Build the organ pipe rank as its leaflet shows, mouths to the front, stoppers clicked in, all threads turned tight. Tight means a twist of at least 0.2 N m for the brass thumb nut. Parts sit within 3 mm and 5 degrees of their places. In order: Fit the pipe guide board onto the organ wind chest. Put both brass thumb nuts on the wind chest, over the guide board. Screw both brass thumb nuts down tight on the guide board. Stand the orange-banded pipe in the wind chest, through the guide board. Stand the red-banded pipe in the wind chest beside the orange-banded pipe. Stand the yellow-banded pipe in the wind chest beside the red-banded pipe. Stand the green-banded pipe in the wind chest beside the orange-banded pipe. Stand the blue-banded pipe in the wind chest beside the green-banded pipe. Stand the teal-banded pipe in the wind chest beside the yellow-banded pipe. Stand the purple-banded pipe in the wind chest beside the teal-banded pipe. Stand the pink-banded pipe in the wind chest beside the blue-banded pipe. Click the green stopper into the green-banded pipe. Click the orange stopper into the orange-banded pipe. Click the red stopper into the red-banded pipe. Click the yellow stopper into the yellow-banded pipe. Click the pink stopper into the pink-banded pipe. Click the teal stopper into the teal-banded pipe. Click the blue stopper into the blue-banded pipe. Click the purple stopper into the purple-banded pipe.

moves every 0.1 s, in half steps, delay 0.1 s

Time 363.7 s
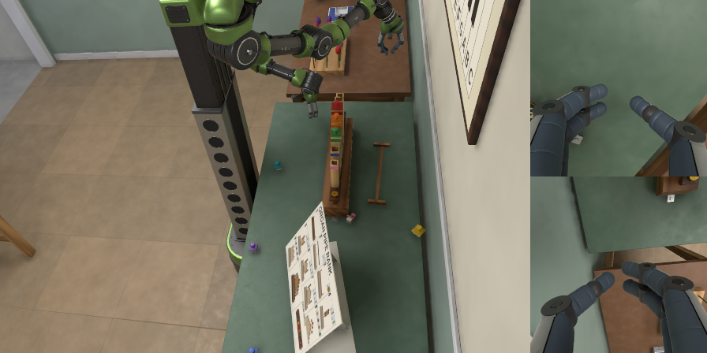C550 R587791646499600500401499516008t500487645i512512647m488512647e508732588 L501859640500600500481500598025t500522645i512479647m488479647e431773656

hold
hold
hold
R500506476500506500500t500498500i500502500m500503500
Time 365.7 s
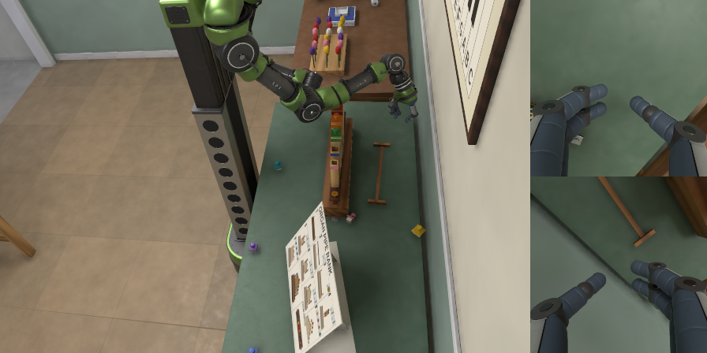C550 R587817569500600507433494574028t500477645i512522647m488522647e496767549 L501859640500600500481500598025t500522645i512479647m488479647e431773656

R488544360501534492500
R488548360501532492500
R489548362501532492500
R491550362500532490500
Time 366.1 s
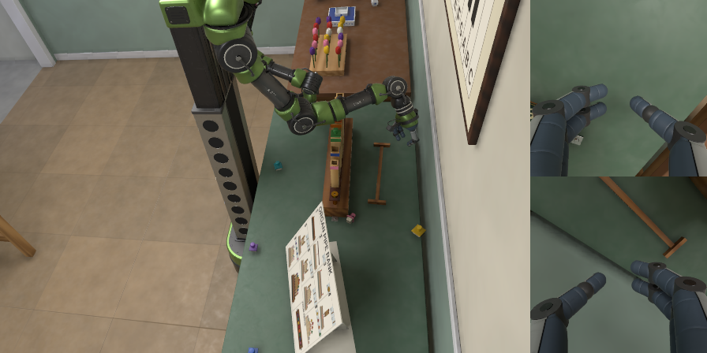C550 R586825545505600508448496586028t500477645i512522647m488522647e490772540 L501859640500600500481500598025t500522645i512479647m488479647e431773656

R495552363498532490500
R497552363498530490500
R497552363498530490500
R497552363498530490500
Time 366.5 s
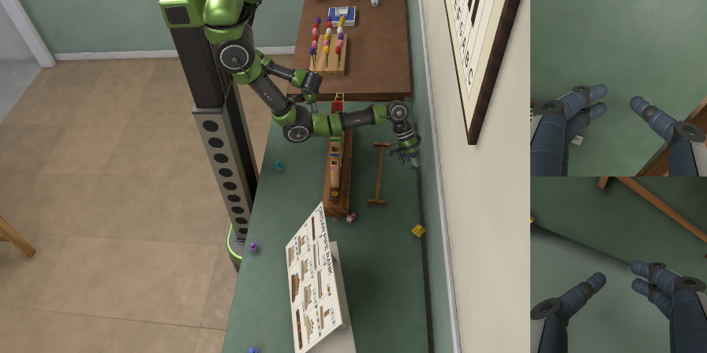C550 R585834522512599507465498594028t500477645i512522647m488522647e486774532 L501859639500600500481500598025t500522645i512479647m488479647e431773656

R495552363498530490500
R493550363500530488500
R491550366500530486500
R490546372500528486500
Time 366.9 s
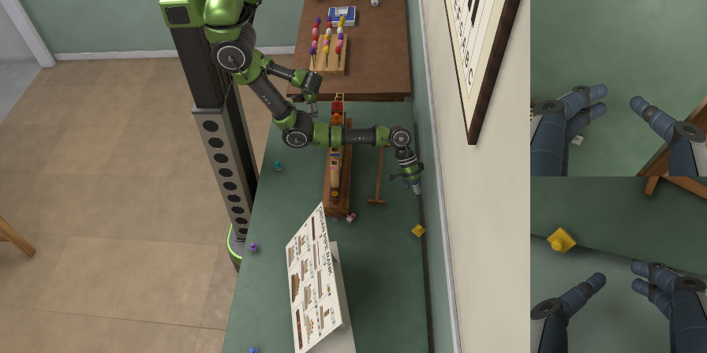C550 R585843499519598504482499598028t500477645i512522647m488522647e487774526 L501859639500600500481500598025t500522645i512479647m488479647e431773656

R492540384498524488500
R494532402498520490500
R493524422499516492500
R496514450499510494500
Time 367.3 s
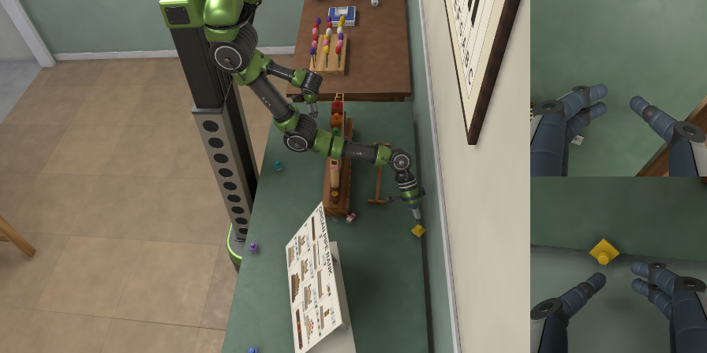C550 R584850478526597501496500600028t500477645i512522647m488522647e489772518 L501859639500600500481500598025t500522645i512479647m488479647e431773656

hold
hold
hold
hold
hold
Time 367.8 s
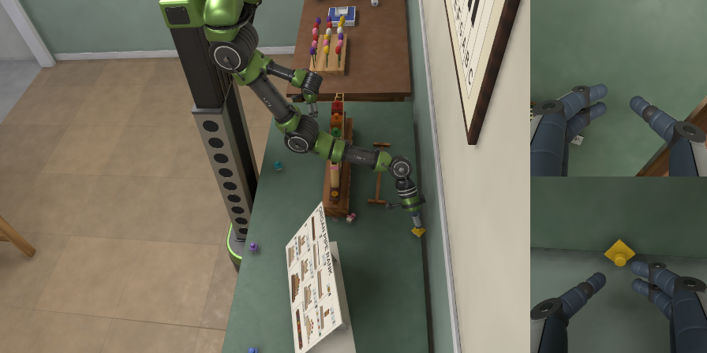C550 R584851475527596500499500600028t500477645i512522647m488522647e490771517 L501859639500600500481500598025t500522645i512479647m488479647e431773656

hold
R499500504
hold
hold
hold
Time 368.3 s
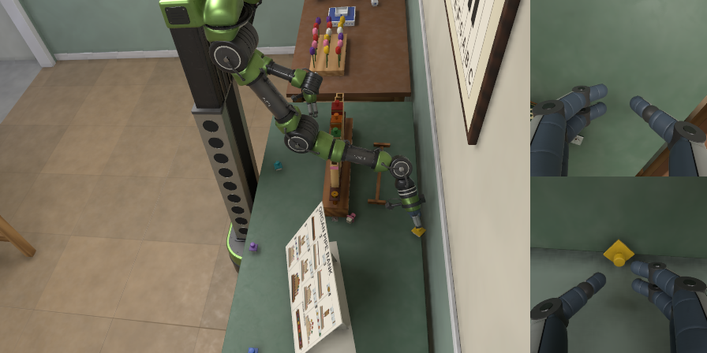C550 R584851475527596500499500600028t500477645i512522647m488522647e490771517 L501859639500600500481500598025t500522645i512479647m488479647e431773656

hold
R502514502
R506530501
R508540501
R510540500
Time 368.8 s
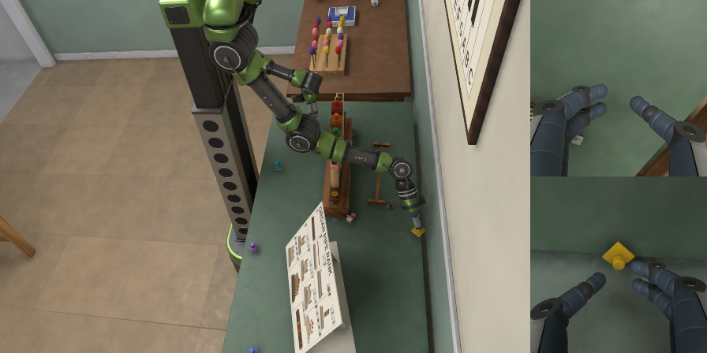C550 R585854475527596500499500600028t500477645i512522647m488522647e491771517 L501859639500600500481500598025t500522645i512479647m488479647e431773656

R508536501
R506530501
R504526499
R502522500t500504500i500496500m500496500
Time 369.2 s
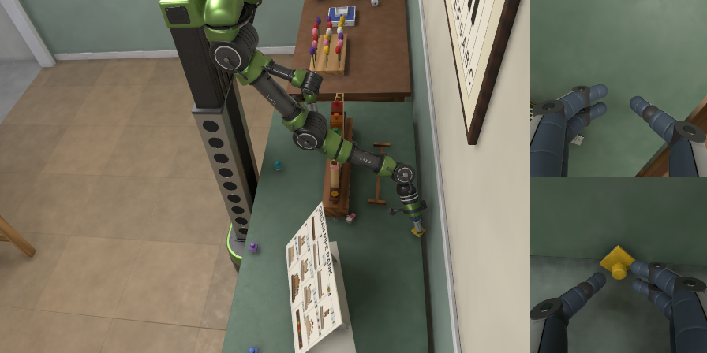C550 R587861475527596500499500600028t500477645i512522647m488522647e498766515 L501859639500600500481500598025t500522645i512479647m488479647e431773656

R502516500t500505500i500495500m500495500
R502510502t500505500i500495500m500495500
R500504502t500505500i500495500m500495500
Rt500505500i500495500m500495500
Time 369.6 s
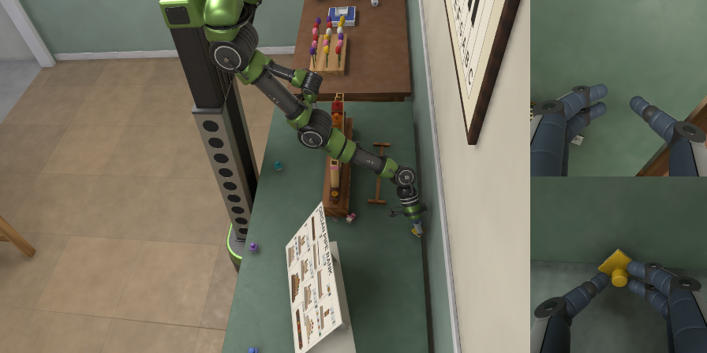C550 R587864475527596500499500600017t500482645i512517647m488517647e502764514 L501859639500600500481500598025t500522645i512479647m488479647e431773656

Rt500501500i500499500m500499500
Rt500504499i500496499m500496499
Rt500507497i500494498m500494498
hold
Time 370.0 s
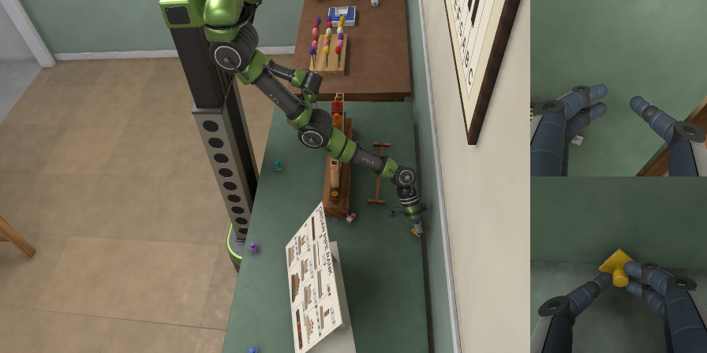C550 R587864475527596500499500600011t500485645i512514646m488514646e502764514 L501859639500600500481500598025t500522645i512479647m488479647e431773656

R496496501
R492494501
R480494503t500504499
R466492506
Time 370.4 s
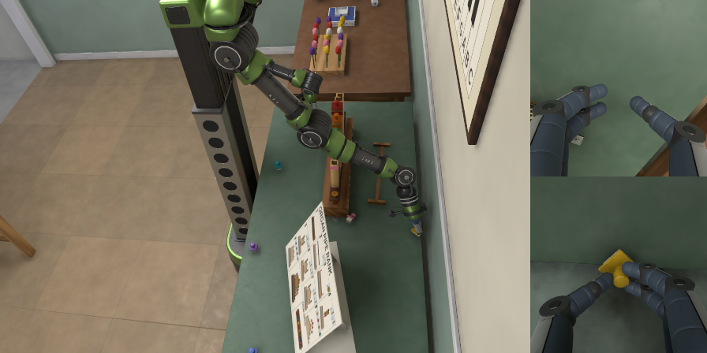C550 R586864475527596500499500600009t500487644i512512646m488513646e500765515 L501859639500600500481500598025t500522645i512479647m488479647e431773656

R449494509
R437496511
R431498512
R435500511
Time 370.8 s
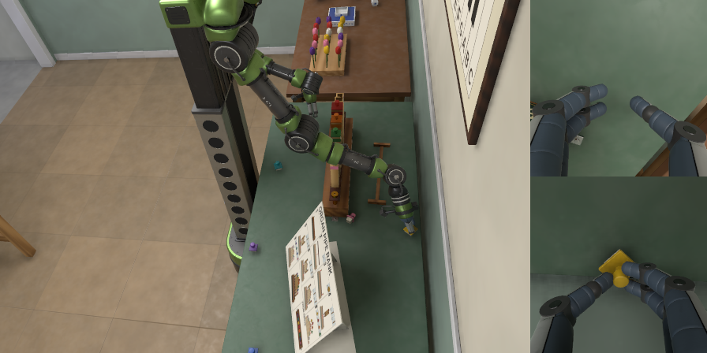C550 R578863477527596500499500600009t500487645i512512646m488513646e490771517 L501859639500600500481500598025t500522645i512479647m488479647e431773656

R449502509
R465504506
R480504501
R492504499t500504499i500498499m500496499
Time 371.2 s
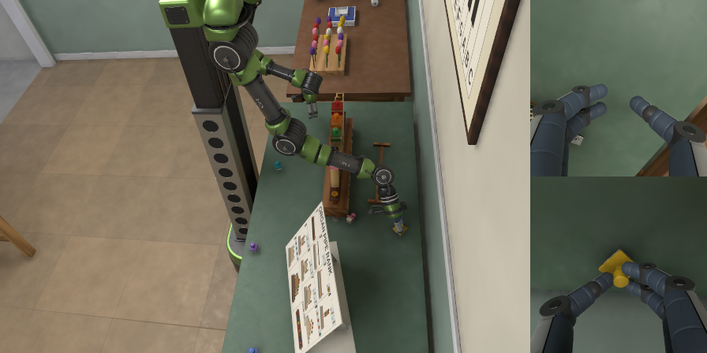C550 R570863478528596500499500600009t500487645i512512646m488513646e480776520 L501859639500600500481500598025t500522645i512479647m488479647e431773656

Rt500501500i500499500m500499500
Rt500499500i500501500m500501500
Rt500498500i500502500m500502500
Rt500497500i500504500m500504500
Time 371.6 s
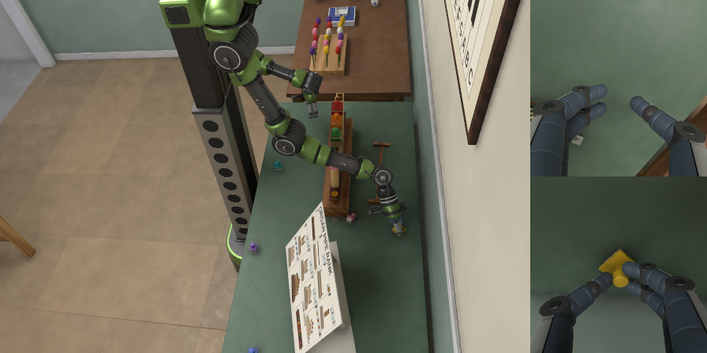C550 R570864478527596500499500600011t500486645i512513646m488514647e479776520 L501859639500600500481500598025t500522645i512479647m488479647e431773656

Rt500496500i500505500m500505500
Rt500493500i500507500m500507500
Ri500506500m500505500
hold
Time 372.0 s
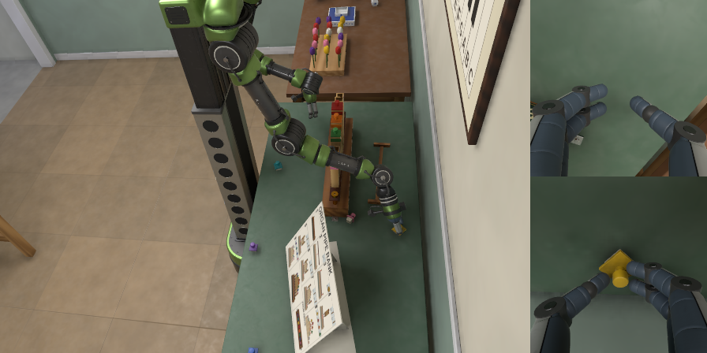C550 R570864478527596500499500600022t500480645i512518646m488520647e479776520 L501859639500600500481500598025t500522645i512479647m488479647e431773656

Rt500498500
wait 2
R498484500499490504500t500501500m500499500
R500468502497480509500
R500452502496466513500
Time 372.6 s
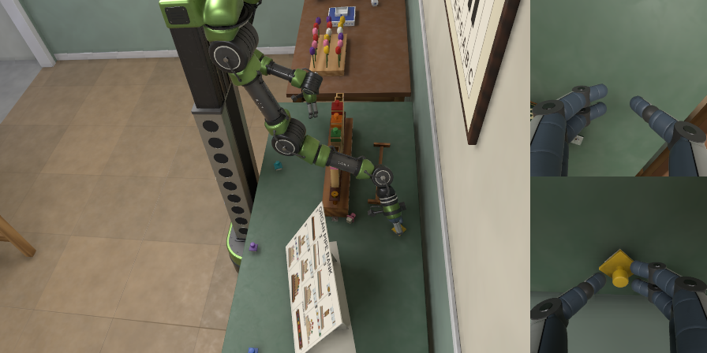C550 R570864478527596500497501600027t500477645i512521646m488522647e479776520 L501859639500600500481500598025t500522645i512479647m488479647e431773656

R502448502495456517500
R502450500491446520500
R504456499492440524500
R504472501492440524500
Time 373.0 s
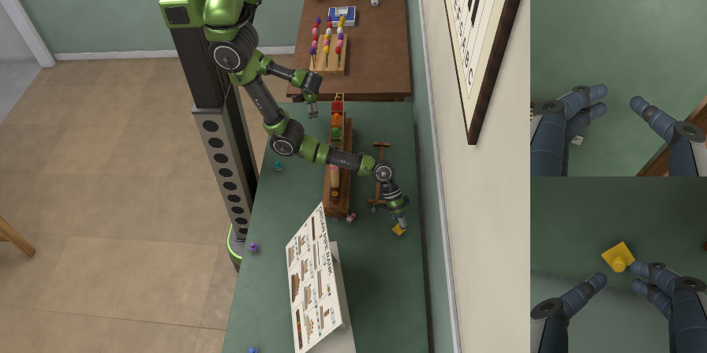C550 R570856478518598502474502597026t500478645i512521646m488521647e477777520 L501859639500600500481500598025t500522645i512479647m488479647e431773656

R504488501492444522500
R504502501493454517500
R500510502494462513500
R500508500497476509500
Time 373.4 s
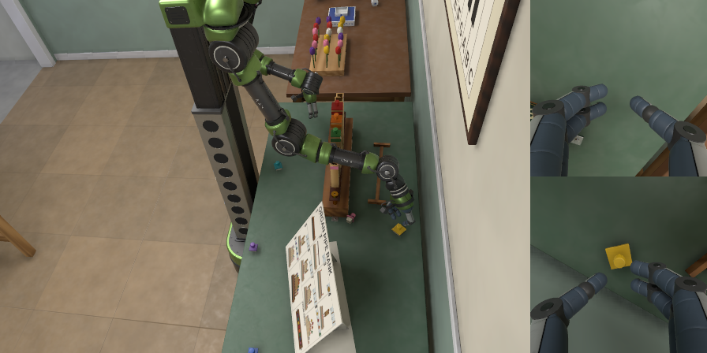C550 R571853478504600501444501583026t500478645i512521646m488521647e480776520 L501859639500600500481500598025t500522645i512479647m488479647e431773656

R498504500
hold
hold
hold
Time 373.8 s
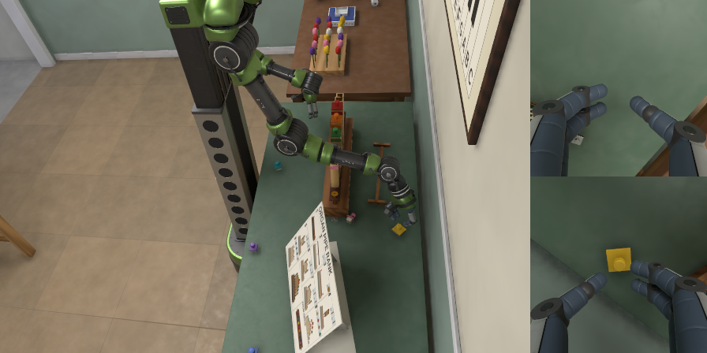C550 R571854478500600500436500577026t500478645i512521646m488521647e481776519 L501859639500600500481500598025t500522645i512479647m488479647e431773656

R498516500
R498534500
R500544500
R500544500
R500536500
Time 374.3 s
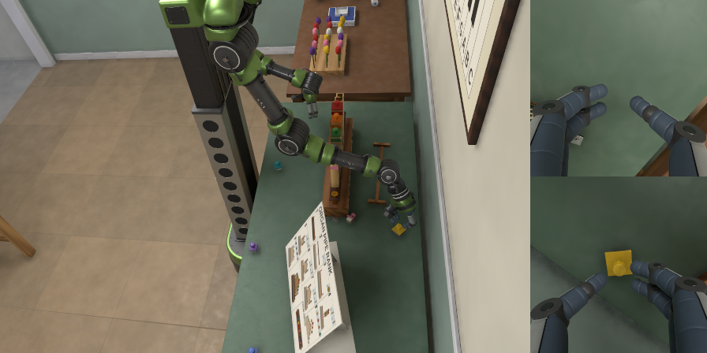C550 R571859478500600500436500577026t500478645i512521646m488521647e482775518 L501859639500600500481500598025t500522645i512479647m488479647e431773656

R498528500t500503500i500497500m500496500
R498520500t500504500i500491500m500495500
R498514500t500504500i500496500m500495500
Rt500504500i500496500m500495500
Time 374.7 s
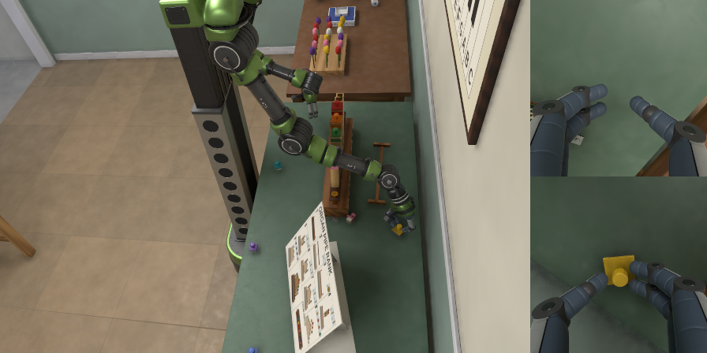C550 R571865478500600500436500577019t500481645i512517646m488517647e485774517 L501859639500600500481500598025t500522645i512479647m488479647e431773656

R498502500t500504500i500496500m500495500
Rt500504500
Rt500502499i500498499m500498499
Rt500506498i500496499m500495498
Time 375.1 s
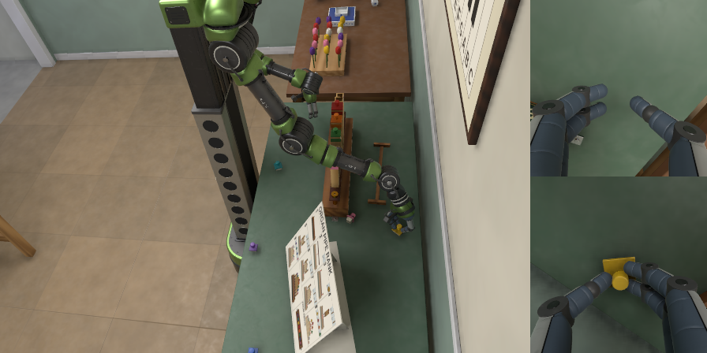C550 R571865478500600500436500577011t500485645i512513647m488513647e485773517 L501859639500600500481500598025t500522645i512479647m488479647e431773656

Rt500510496i500493497m500492497
R498492500
R498486500i500493497m500492497
R498474500
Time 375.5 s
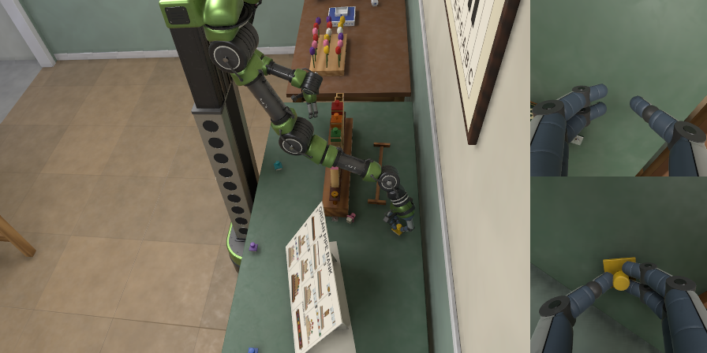C550 R571865478500600500436500577008t500487644i512512646m488512646e485773517 L501859639500600500481500598025t500522645i512479647m488479647e431773656

R497464507
R495448539498494502500i500493498
R489434579499490504500
R486424608499484504500
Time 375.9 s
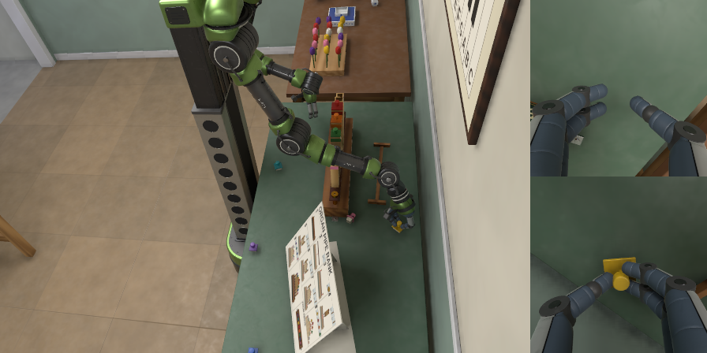C550 R571860479500600500436500576008t500487644i512512646m488512646e482775519 L501859639500600500481500598025t500522645i512479647m488479647e431773656

R481420617501484504500
R482420619501482504500
R479420617503482504500
R479420615503482504500
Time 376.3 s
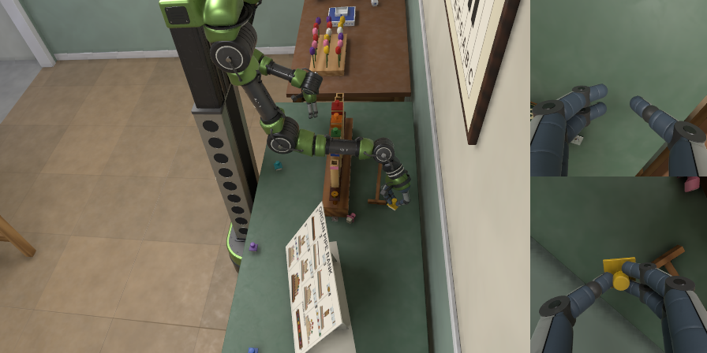C550 R568845500498600499428499569008t500487644i512512646m488512646e471779527 L501859639500600500481500598025t500522645i512479647m488479647e431773656

R477420615503482504500
R475418616502482502500
R475418616504482501500
R473416616504482501500
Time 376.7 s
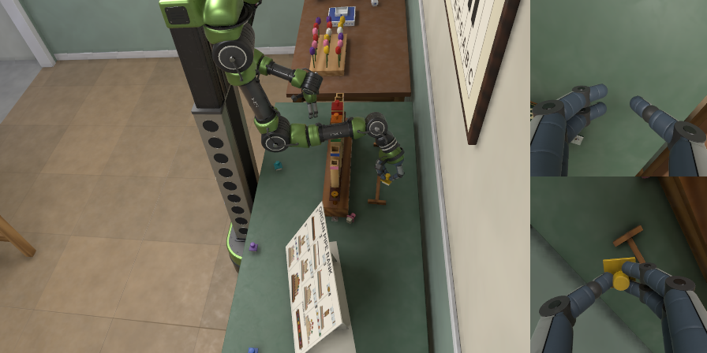C550 R565834517497600499422498562008t500487644i512512646m488512646e467780530 L501859639500600500481500598025t500522645i512479647m488479647e431773656

R473416614504480501500
R473416614504480499500
R470418613504480499500
R468418613506480497500
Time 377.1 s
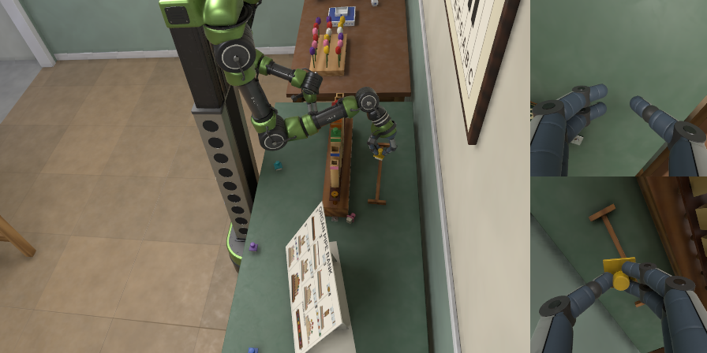C550 R560818539497600501415497552008t500487644i512512646m488512646e464781533 L501859639500600500481500598025t500522645i512479647m488479647e431773656

R468416613506480497500
R468416613506480497500
R468416613506480497500
R464416612506480497500
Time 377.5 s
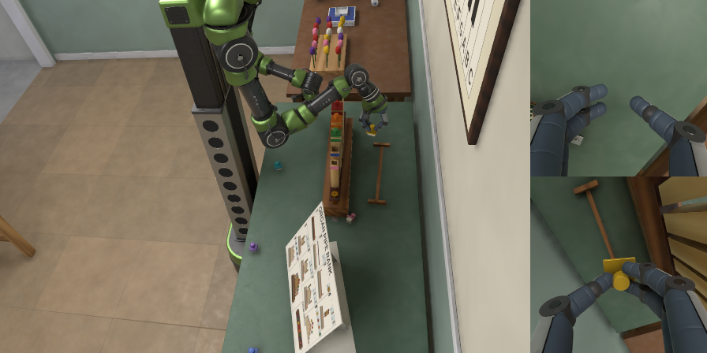C550 R555804558499600503409498542008t500487644i512512646m488512646e465780537 L501859639500600500481500598025t500522645i512479647m488479647e431773656

R458418609506480497500
R442422603506480497500
R427430594504478497500
R410450570500478498500
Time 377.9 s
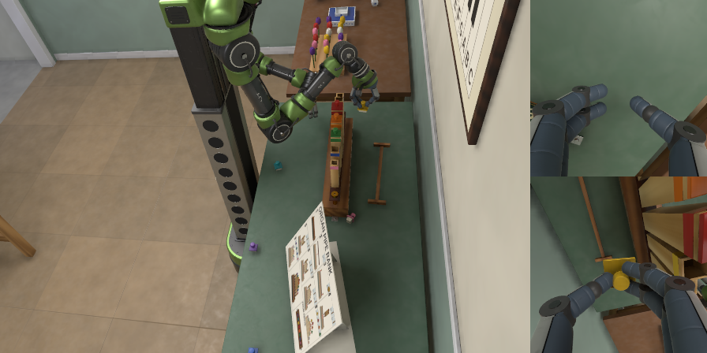C550 R548791576501600505405499531008t500487644i512512646m488512646e467779542 L501859640500600500481500598025t500522645i512479647m488479647e431773656

R404470543494478501500
R409492513492482503500
R422502497493486505500
R450506490495492505500
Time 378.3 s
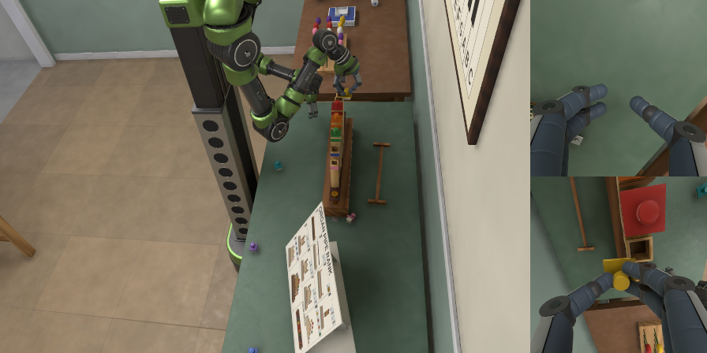C550 R532786583501600502402500519008t500487644i512512646m488512646e460781540 L501859640500600500481500598025t500522645i512479647m488479647e431773656

R474502492496496503500
R493500497
hold
L498500500
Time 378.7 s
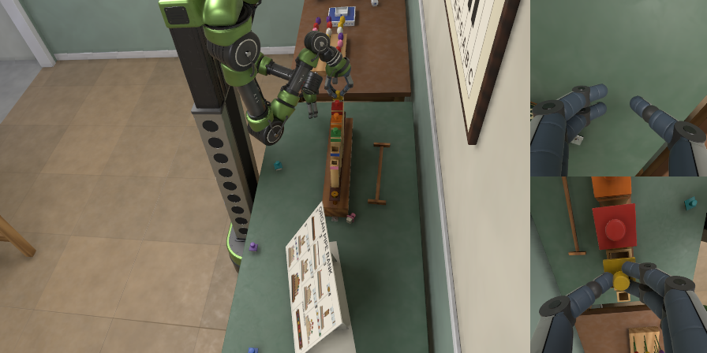C550 R528786582499600500401499516008t500487644i512512646m488512646e459781539 L501859639500600500481500598025t500522645i512479647m488479647e431773656

hold
R498506498500500502500
R498516498499500506500
R498524498497498507500
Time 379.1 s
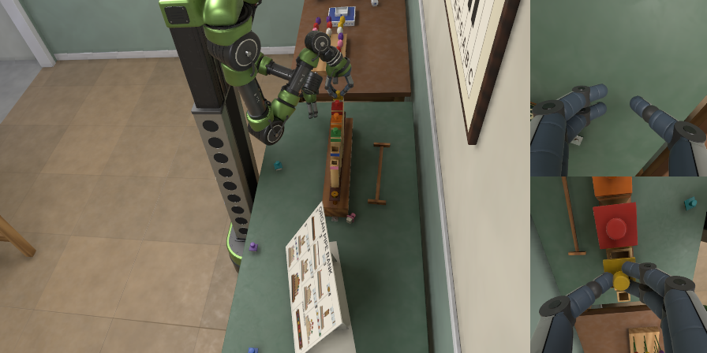C550 R528787582498600500401498516008t500487644i512512646m488512646e459781539 L501859640500600500481500598025t500522645i512479647m488479647e431773656

R498522500
R498518500
R498514500
R498512498
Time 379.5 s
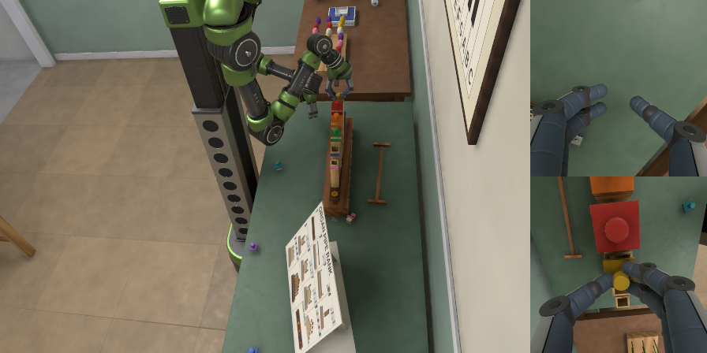C550 R528791583496600499401496515008t500487644i512512646m488512646e458781539 L501859640500600500481500598025t500522645i512479647m488479647e431773656

R498512498
R498510498
hold
hold
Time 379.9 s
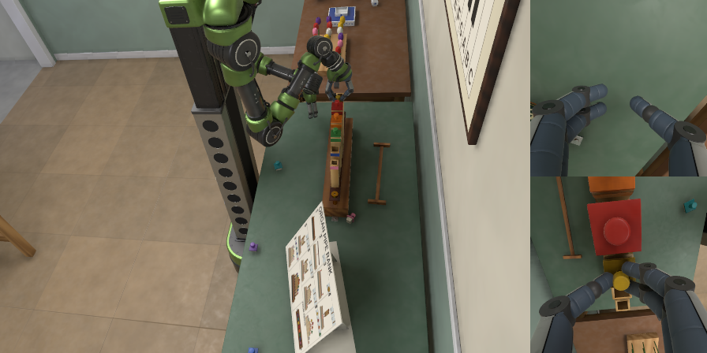C550 R528793582496600499401496515008t500487644i512512646m488512646e457781538 L501859640500600500481500598025t500522645i512479647m488479647e431773656

hold
hold
hold
R498500498
R497500496
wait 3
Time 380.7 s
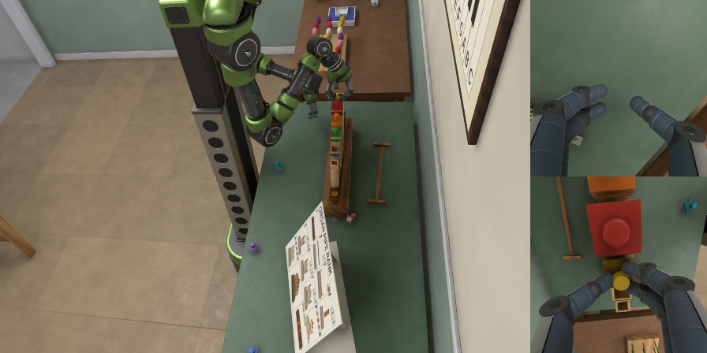C550 R528793582496600499401496515008t500487644i512512646m488512646e457781538 L501859640500600500481500598025t500522645i512479647m488479647e431773656

R500504500
R500512500
R498520498
R498526498
R498528498i500492496
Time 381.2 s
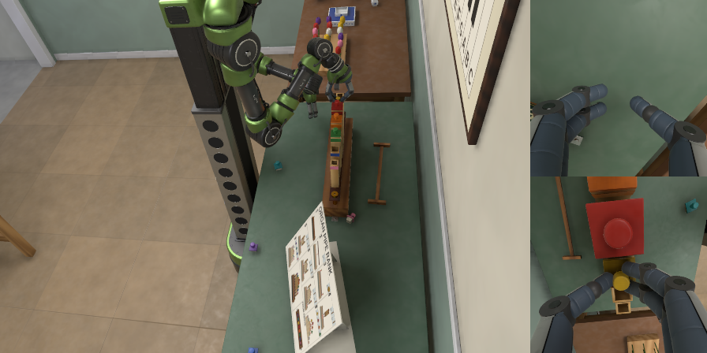C550 R528795582496600499401496515008t500487644i512512646m488512646e456781537 L501859640500600500481500598025t500522645i512479647m488479647e431773656

R498530498
Rt500508497i500494498
Rt500506499i500495499m500494499
R497518496t500502500i500498500m500498500
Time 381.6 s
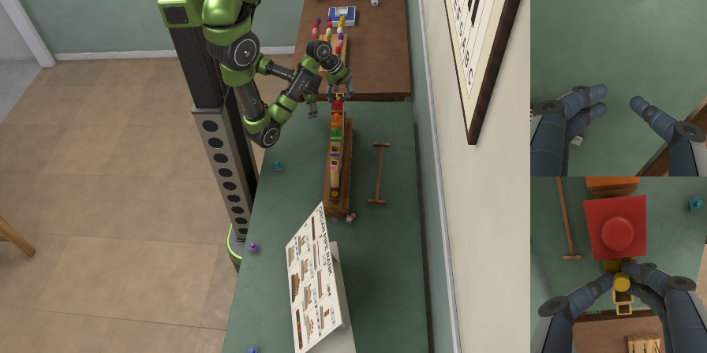C550 R528796582497600499401497516007t500487643i512512645m488512645e456781536 L500859640500600500481500598025t500522645i512479647m488479647e431773656

R497510496t500499500i500501500m500501500
R497502496t500498500i500502500m500502500
R498498498t500496500i500504500m500504500
R498494498t500495501i500505501m500505501
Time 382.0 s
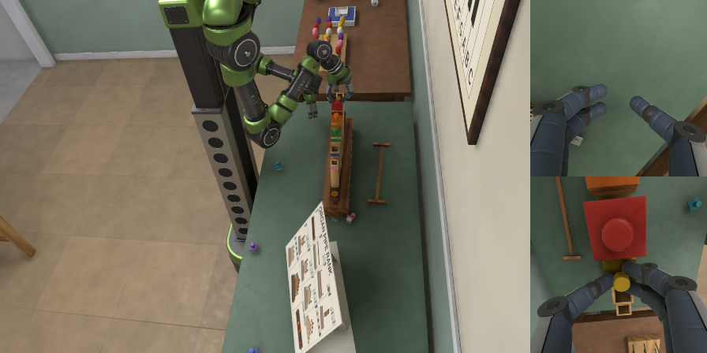C550 R528796582497600499401497516009t500487643i512513645m488513645e456782536 L501859640500600500481500598025t500522645i512479647m488479647e431773656

R498492498t500488502i500511501m500512501
R498482498t500487502
R498470498t500492502m500507501
R498454500
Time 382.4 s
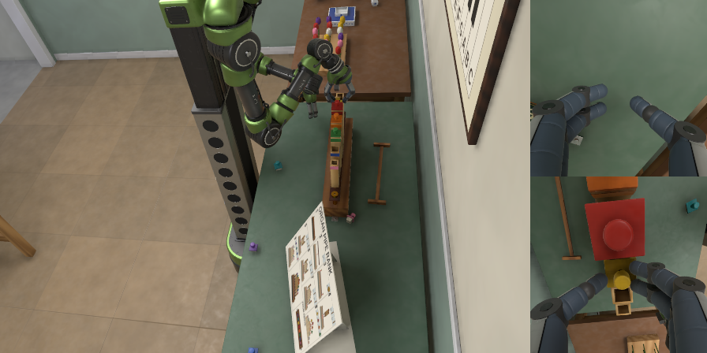C550 R528795582496600499401496515029t500477645i512522646m488522646e456781537 L501859640500600500481500598025t500522645i512479647m488479647e431773656

R498444500i500501500
R498456500t500501500
hold
hold
